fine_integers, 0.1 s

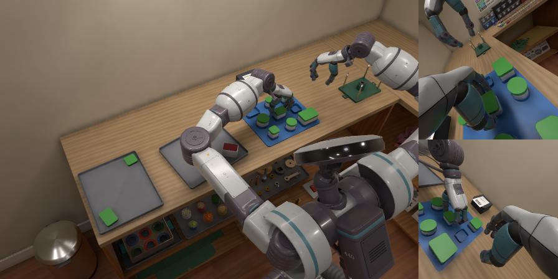R 636 -487 191, 0 0 -100, 96 29 0, 44, tips 21 26 153, 34 90 155, 9 90 154. L 684 -296 55, 0 0 -100, 6 100 0, 65, tips 21 -15 153, 34 -101 154, 9 -101 154. Base. Camera -148 640 1248, 55 -35 -76, -55 -84 -1
63645,-48667,19115,-18711,-25192,-36,4384,2123,2603,15291,3395,9020,15494,899,9035,15438,68442,-29600,5480,-909,-31396,20,6550,2119,-1488,15304,3407,-10094,15439,900,-10061,15397,0,0,0

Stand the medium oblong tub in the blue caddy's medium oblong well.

63653,-48443,19115,-18710,-25191,-33,4914,2123,2203,15291,3395,9420,15494,899,9435,15438,68484,-29691,5980,-912,-31395,19,6702,2129,-1473,15306,3405,-10181,15437,900,-10261,15397,2,-12,-2
